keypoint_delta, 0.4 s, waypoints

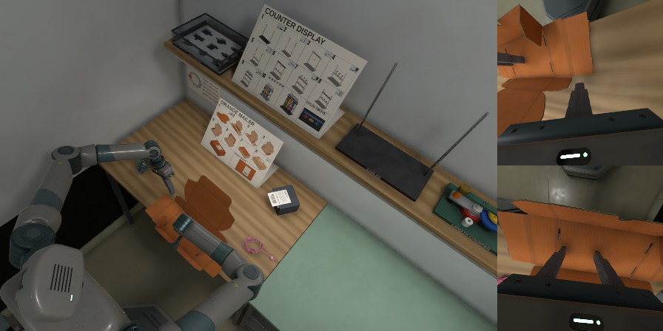R -87 1471 582, 14 98 16, -76 0 65, 70. L -223 1455 823, 32 90 -29, -68 43 60, 0. Base. Camera 2308, 9 82 57, 99 -11 0

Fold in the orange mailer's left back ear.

R500512499504499495496501500 L530496460497502505503498500 B500500500
